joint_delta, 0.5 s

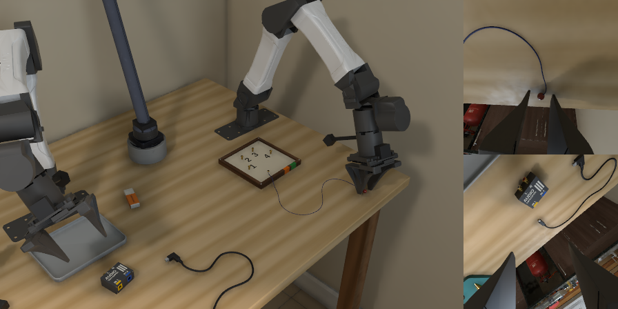R joints -24 -21 126 44 66 5, 324 -335 129, 59 19 -78, 24 89 40, 75. L joints -2 21 105 29 83 -13, 470 301 14, 42 -11 -90, 23 97 -1, 30. Camera 1001 -579 792, -62 54 -57, 66 76 0

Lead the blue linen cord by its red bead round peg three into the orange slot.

L501500501498505502493
